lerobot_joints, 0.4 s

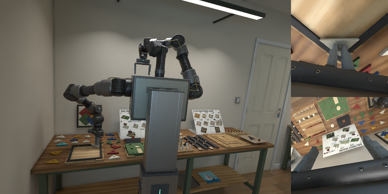R joints 162 -11 -120 82 -43 76 -162, 381 65 1452, 0 0 -100, 0 100 0, 110. L joints 72 63 -120 115 -50 -25 84, 330 412 844, 0 1 -100, 78 63 0, 10. Torso joints 862. Base. Camera -903 260 1434, 97 -18 -14, -17 -98 8
{"right_j1.pos": 162.5, "right_j2.pos": -11.0, "right_j3.pos": -119.9, "right_j4.pos": 82.4, "right_j5.pos": -43.4, "right_j6.pos": 75.6, "right_j7.pos": -162.3, "right_grip.pos": 100, "left_j1.pos": 72.4, "left_j2.pos": 62.6, "left_j3.pos": -120.1, "left_j4.pos": 114.7, "left_j5.pos": -49.8, "left_j6.pos": -25.3, "left_j7.pos": 84.3, "left_grip.pos": 10, "t1.pos": 861.7, "forward.pos": 0.0, "left.pos": 0.0, "turn_left.pos": 0.0}

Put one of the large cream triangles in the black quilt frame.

{"right_j1.pos": 162.5, "right_j2.pos": -11.0, "right_j3.pos": -119.9, "right_j4.pos": 82.4, "right_j5.pos": -43.4, "right_j6.pos": 75.6, "right_j7.pos": -162.3, "right_grip.pos": 100, "left_j1.pos": 71.7, "left_j2.pos": 62.0, "left_j3.pos": -120.0, "left_j4.pos": 113.8, "left_j5.pos": -49.2, "left_j6.pos": -25.3, "left_j7.pos": 84.0, "left_grip.pos": 0, "t1.pos": 861.7, "forward.pos": 0.0, "left.pos": 0.0, "turn_left.pos": 0.0}
